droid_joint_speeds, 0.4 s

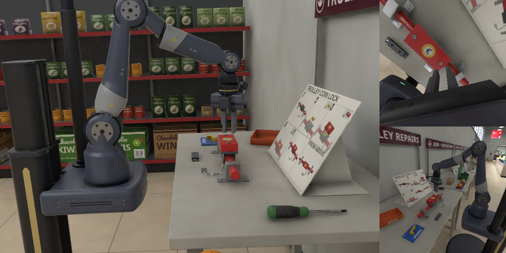R joints -6 22 91 1 67 123, 465 45 147, 0 1 -100, 89 -45 -1, 19. Torso joints 466. Base. Camera 317 -1100 432, 1 97 -23, 100 -2 -4

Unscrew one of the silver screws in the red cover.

[-0.05, 0.08, 0.09, -0.01, -0.19, 0.73, 0.82, 0.000, 0.000, 0.000, 0.000]
